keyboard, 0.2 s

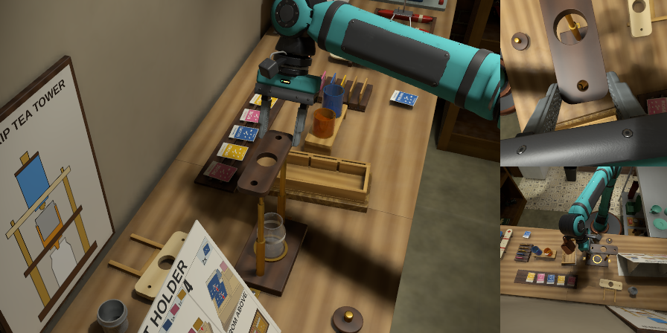R 54 644 801, -15 91 -39, -94 0 35, 55. Base. Camera 918, 0 67 74, 100 0 0

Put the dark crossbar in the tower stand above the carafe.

> d2 f3 w1 x10
